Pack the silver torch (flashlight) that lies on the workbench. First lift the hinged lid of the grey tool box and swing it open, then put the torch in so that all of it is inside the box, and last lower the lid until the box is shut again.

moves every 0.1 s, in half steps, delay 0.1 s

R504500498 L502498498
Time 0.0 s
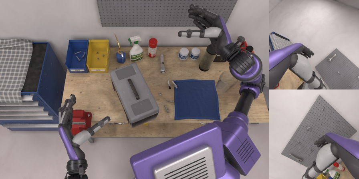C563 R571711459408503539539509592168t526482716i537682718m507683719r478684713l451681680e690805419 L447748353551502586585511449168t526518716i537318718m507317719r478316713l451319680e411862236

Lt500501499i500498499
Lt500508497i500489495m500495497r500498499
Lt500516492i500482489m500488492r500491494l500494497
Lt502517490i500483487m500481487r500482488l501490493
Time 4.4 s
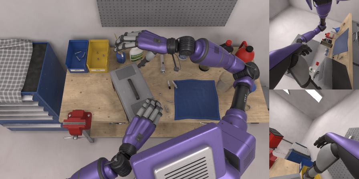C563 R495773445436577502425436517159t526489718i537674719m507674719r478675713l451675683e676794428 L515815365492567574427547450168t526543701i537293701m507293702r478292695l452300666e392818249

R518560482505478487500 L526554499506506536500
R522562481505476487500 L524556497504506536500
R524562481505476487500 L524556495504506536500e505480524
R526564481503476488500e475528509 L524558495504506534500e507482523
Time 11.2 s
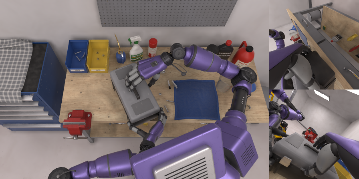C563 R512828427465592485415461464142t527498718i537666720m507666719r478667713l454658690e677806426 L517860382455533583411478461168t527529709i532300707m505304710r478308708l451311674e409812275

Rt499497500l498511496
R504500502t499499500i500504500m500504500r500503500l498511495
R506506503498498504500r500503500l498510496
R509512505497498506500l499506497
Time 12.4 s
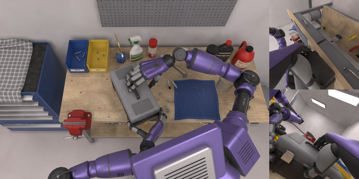C563 R512834428455587479421450464141t526500719i537667720m507668719r478669713l451671685e682810422 L517860382455533583411478461168t527529709i532300707m505304710r478308708l451311674e409812275

Rt501514501i500492501m500495500r500496500l500496502
Ri500492501r501500500l500499501
Rt500493499i500500499m500497500r500496500l500501499
Ri500505499m500495500r500495500l500497501
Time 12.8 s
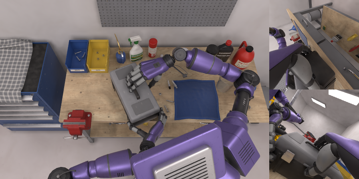C563 R512834428455587479421450464134t526503719i537663720m507663719r478667713l451668686e682810422 L517860382455533583411478461168t527529709i532300707m505304710r478308708l451311674e409812275

Rm500495500l500494502
Rt500496499m500495500r500495500l500493503
Rt500503500i500497500m500499500l499501500
Rt501516502i500490501m500496500
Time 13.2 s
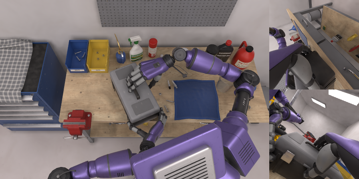C563 R512833428455587479421450464143t526495718i537668720m507660719r478662713l453658691e682810423 L517860382455533583411478461168t527529709i532300707m505304710r478308708l451311674e409812275

Rt501528503i499485502m500493500r500496500
Rt501528502i499486502m500492500r500495500
Rt501527501i500487501m500490500l500499500
hold
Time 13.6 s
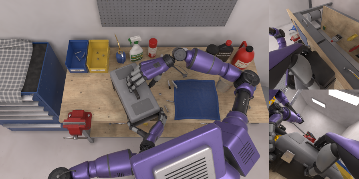C563 R512834428455587479421450463131t527503719i536661721m507660719r478662713l452660690e682810423 L517860382455533583411478461168t527529709i532300707m505304710r478308708l451311674e409812275

Rr500494501
Rt500526500l499504499
hold
R502496500
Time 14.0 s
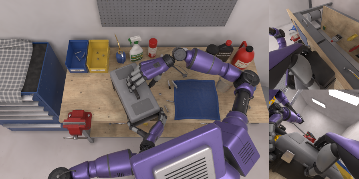C563 R512833428455587479421450463131t527503719i537660720m507659719r478661713l453656691e682810423 L517860382455533583411478461168t527529709i532300707m505304710r478308708l451311674e409812275

R500492500502500496500r501496500
R498488498503500494500
R496482496503502492500
R496478496505502489500t499529501i499491501r500496500
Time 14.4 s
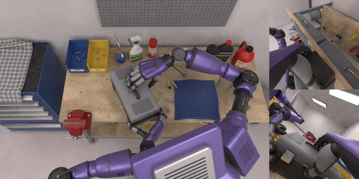C563 R511833428456588480420452463131t527501718i537658721m507658719r479660713l452659690e681810423 L517860382455533583411478460168t527529709i532300707m505304710r478308708l451311674e409812275

R496476496507500487500
R496484498
hold
R502498500500502500500
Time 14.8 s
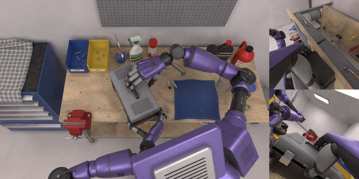C563 R511830428462591482418458462131t526502719i536660721m506658719r478660713l452659690e676809426 L517860382455533583411478460168t527529709i532300707m505304710r478308708l451311674e409812275

hold
hold
R500494500502500498500 L502514502
R498490498503500494500 L502514502497502506500
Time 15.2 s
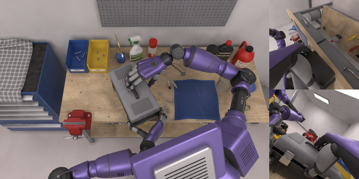C563 R511830428462591482418458462131t526502718i536660721m507658719r478660713l452659690e677809426 L517860382455533583411478460168t527529709i532300707m505304710r478308708l451311674e409812275

R493482495505502489500 L502512502496502504500
R491474493507502487500t500521501i500492500m501494499r500497500 L502510502498502504500
R485460492505502489500t500507501i500497500m500498500r500499500l500501500e433494530 L502508504498500502500
R481444490503502494500t501499500i500501500m500501500r500501500
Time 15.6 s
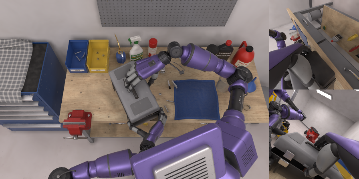C563 R509827427469594486415466461131t526502718i536660720m507658719r478661713l452659690e671807428 L517860382455533583411479460168t526528709i533300707m505304710r479308707l451311674e409812275

R483434490500502504500t501499500i500503500m500503500r500502500l500502499 L502506504498502502500
R489440491497502512500t501503500i500501500m500499500r500501500l501500500 L502506504500500500500
R493454493494502517500i500498500m500499500l500499500 L502504504500500498500
R491458495494502515500t500499500i500501499m500501500l500504499 L502502504
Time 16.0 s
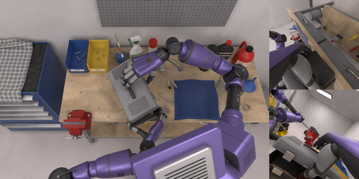C563 R506814425466593485415463462136t526498718i536661720m507659720r478662713l452659690e666805431 L517859383455534583411480460168t526528709i534300707m507304710r479308707l452311674e409813275

R487458493t500502500i500504499m501500500r500497500l499502499 L502502504502500498500
R483460490t501509501i500501500m500498500r500496500l500501500
R479464488502500498500t501520502i500494501m500494500 Lt502478505i500517506m499508502l499500500
R474466487503500494500t501523502i500491501
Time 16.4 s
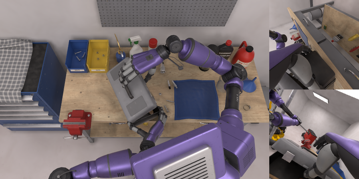C563 R502806424464592484416460463135t526500718i536662720m507658720r478658713l452662689e663805432 L517859383455533583411480459168t526528709i535300707m507303710r479307707l451311674e409813275

R468472483505500489500t501525501i500490501m500494499
R464478482508500485500t501516500m500497499e406482526 Li500517506r500503501l501500500
R462482480510500481500t501510500e396470527
R461482478512500479500t500503500
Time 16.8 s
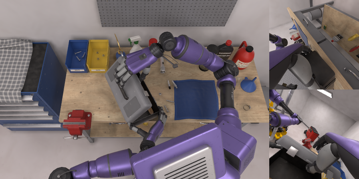C563 R495801421476596488412473461100t527525719i536651721m507652719r478658713l452660690e645799438 L517859383455533583411480459168t526528709i535300707m507303710r479307707l451310674e409813275

R461488478514500476500t500503500
R464490480514500476500t500501500 Lt504483505i500513505m499506502r500503501
R466492482514500476500t500502500 Lt500495502i500505502m500502501r500501500
R466494482515500476500t500501500 Lt500501499i500499499m500499499r500499499l500499499
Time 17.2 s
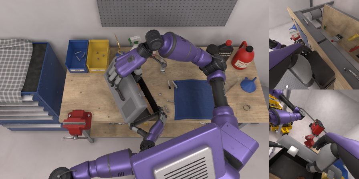C563 R489800418496600496409494459099t527526719i536651721m507652719r478658713l452660690e623789441 L517859383455533583411480459168t526529709i534300707m506303710r478307707l452310674e409813275

R470492483515500476500 Lt498502499i500498498m500498498r500498498l500497498
R472492483514500478500 Lt505503498i500497497m500497497r500496497l500496497
R474490485510500483500t500515497i500485498m500485500r500496500l500497501 L505500493t505504497i500496496m500496496r500496497l500495497
R474492485509500487500t501518496i500483498m500484499r500487500l500488501 L510498485500502500500t506510495i501495495m500493494r500491492l500489491
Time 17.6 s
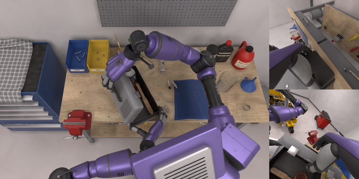C563 R483798416514599504410514460093t527529719i536648721m507649719r478657713l452660690e605780440 L517860383455534583411481459168t530532707i534296704m506299707r478303704l452306671e409814275

R472494485507500491500t501520495i500482497m500482499r500483500l500484501 L515496472t497510495i502497497r500490492l499490492
R468496481508500495500t499488501i500499500m500497501r500485500l500486500 L520494460t494508496r500491493e493500493
R464500480t498483502l499494500 L525492449500500502500t496504498e500502498
R459504478t498482502r500497500 L530488446502498504500m501499500e509508505
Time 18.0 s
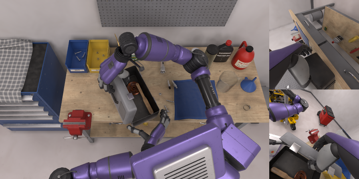C563 R478798413520598508411522460071t527537717i536634719m507635719r478639713l452643691e596776438 L520859377456533583410481460168t526542702i536293701m506294702r478293696l451297663e409815275

R462508480500498504500t500493500i500503500m500503500r500501500l500501500 L536484446503496506500e522512516
R466508482499498506500t500495500i500504500m500504500r500503500l500503500 L538478445505494508500e533510527
R472508483499500508500t500496500i501505500m500505500r500505500l500504500 L537478450505492510500l500499499e538506532
R476508486499500508500t500496500i501504499m500504499 L534480458503492510500
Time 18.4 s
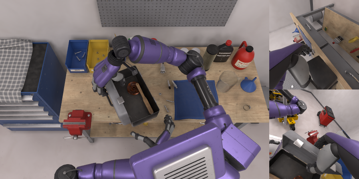C563 R468800409518598508411520460092t526524718i537642720m507642720r478641713l452645691e588776436 L527854364453529583412479457168t527543701i536293701m507293702r478292695l451297663e417817281

R483506488497500508500t500495500i500506499m500505499r500505500l500505500 L525484471503494508500
R487504491497500508500m500505499r500504500 L518490480
R491500495t500495500i500506500m501505500r500505500l501504500
R496496496498500504500t500499500i500499500m501500500r500501500l501500500 L506498495500498502500
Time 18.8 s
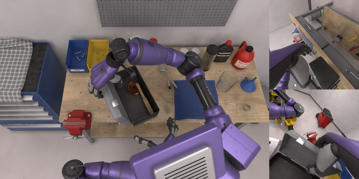C563 R464801407514599507410516459102t526519718i537647719m507648719r478647713l451650691e587777436 L531852360450526583414477455168t526543701i536293701m507293702r478292695l451297664e423818286

R498488496498502504500i500497501m500497501r500499500
R498478496l500499500
R496460496500502504500
R493444493500504504500
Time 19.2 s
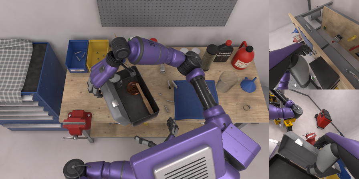C563 R463797407512599506409513460101t526519718i537645720m507645719r478647713l452649691e586776436 L531852360449526582414477454168t526543701i536293701m507293702r478292695l451297664e424819287

R494428497500506504500e475464489 Le478498484
R500422502502506504500e479462490
R515430512503508506500e498474496
R534446520501510508500e523488506
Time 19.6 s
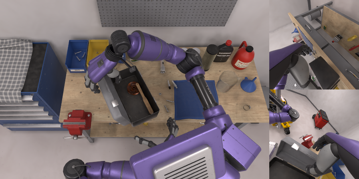C563 R463782408510599506407511465100t526519718i537645720m507645720r478647713l452649691e585768435 L531852360449526582414477454168t526543701i536293701m507293702r478292695l451297664e424819287

R558466536501512510500e550504515
R576482550503514510500e575518520
R588502555503516508500e587528521
R593512558503516508500t500504500i500496500m500495500r500496500l500496500e593530520
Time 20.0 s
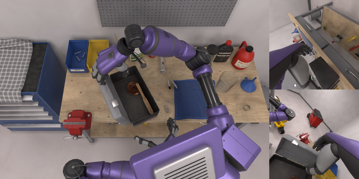C563 R474777416504600508404506474100t526519718i537645720m507645720r478647713l452649691e597768438 L531852360449526582414477455168t526543701i536293701m507293702r478292695l451297664e424819286

R589524559503516506500t500512500i500489500m500488500r500488500l500489500
R585534561502516504500i500488500m500488500r500488500l500489500
R579544560502516504500t500511500i500488500m500487500r500488500l500489500
R577554560504516504500t500509500i500487500m500488500r500488500l500489500
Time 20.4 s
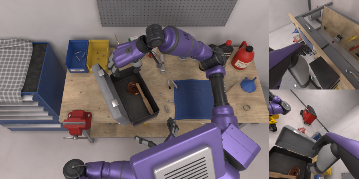C563 R494785431497599511401499488076t526530718i537633720m507632720r478634713l452637691e629777441 L531852360450526582414477455168t526543701i536293701m507293702r478292695l451297664e424819287

R573560560504516504500t500509500i500494500m500494500r500494500l500490500
R571562559502514504500t500508500i500494500m500495500r500494500l500496500e585536487
R571562559502512504500t500505499i500495499m500497499l500498500
R573560560503512506500t500501500i500498500m500498500
